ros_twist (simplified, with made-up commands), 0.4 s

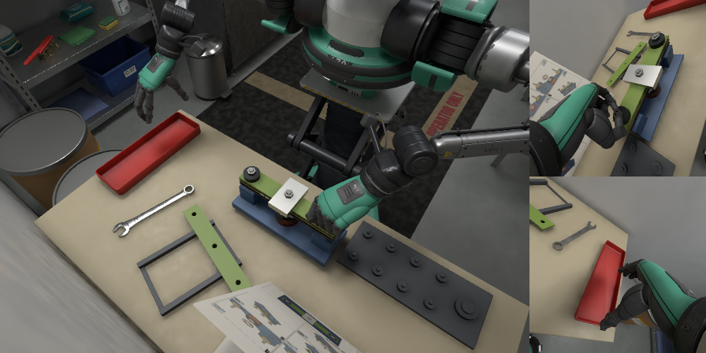R 404 -340 956, 0 2 -100, 98 -19 -1, 96, tips 15 -12 123, 21 106 124, 4 106 125, -13 107 122, -28 104 102. L 446 179 956, -1 0 -100, -80 60 1, 3, tips 18 -33 106, 18 -60 108, 7 -44 64, -10 -41 58, -21 -41 52. Base. Camera 772 282 1542, -46 -38 -80, -60 80 -3

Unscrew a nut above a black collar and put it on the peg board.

right_twist: {linear: {x: 0.000, y: 0.000, z: 0.000}, angular: {x: 0.00, y: 0.00, z: 0.00}}
right_gripper: {position: 0.096}
right_thumb: {thumb_x: 0.000, thumb_y: 0.000, thumb_z: 0.000}
right_index: {index_x: 0.000, index_y: 0.000, index_z: 0.000}
right_middle: {middle_x: 0.000, middle_y: 0.000, middle_z: 0.000}
right_ring: {ring_x: 0.000, ring_y: 0.000, ring_z: 0.000}
right_little: {little_x: 0.000, little_y: 0.000, little_z: 0.000}
left_twist: {linear: {x: -0.004, y: 0.002, z: 0.001}, angular: {x: 0.02, y: 0.00, z: 1.80}}
left_gripper: {position: 0.000}
left_thumb: {thumb_x: 0.000, thumb_y: 0.000, thumb_z: 0.000}
left_index: {index_x: 0.000, index_y: 0.000, index_z: 0.000}
left_middle: {middle_x: 0.000, middle_y: -0.001, middle_z: -0.004}
left_ring: {ring_x: 0.001, ring_y: -0.002, ring_z: -0.004}
left_little: {little_x: 0.000, little_y: 0.000, little_z: 0.000}
cmd_vel: {linear: {x: 0.000, y: 0.000}, angular: {z: 0.000}}
